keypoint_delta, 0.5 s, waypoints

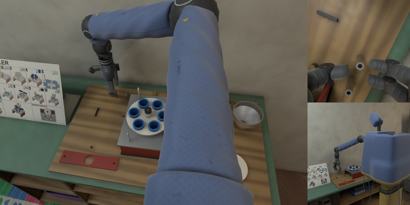R -234 821 728, 0 100 0, -13 0 99, 31, tips 0 -28 158, 15 26 160, -15 26 160. Camera 907, -3 79 61, 100 4 0

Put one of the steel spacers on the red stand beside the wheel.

R500552500499500511502500489t500502500i500496500m500496500
